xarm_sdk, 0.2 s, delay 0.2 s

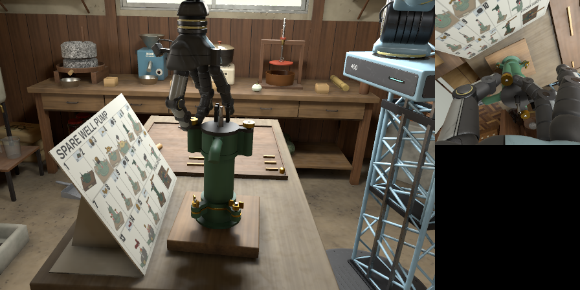R 745 241 1153, 0 -1 -100, -72 -69 0, 18, tips 0 -23 176, 30 104 172, 0 18 177, -30 105 172. Base. Camera 859 985 1392, -21 -90 -37, -98 21 2
arm.set_servo_cartesian([745.5, 241.4, 1152.8, 179.7, -0.3, -46.2])
arm.set_gripper_position(103)
arm.move_thumb(0.0, -23.4, 175.7)
arm.move_index(30.3, 104.5, 171.8)
arm.move_middle(0.0, 18.4, 177.0)
arm.move_ring(-30.3, 104.9, 171.6)
base.move(0.0, 0.0, 0.0)

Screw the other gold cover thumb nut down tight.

arm.set_servo_cartesian([744.5, 240.8, 1152.6, 179.7, -0.3, -54.2])
arm.set_gripper_position(23)
arm.move_thumb(0.0, -6.3, 168.7)
arm.move_index(30.3, 94.1, 176.4)
arm.move_middle(0.0, -4.7, 167.1)
arm.move_ring(-30.3, 100.4, 174.4)
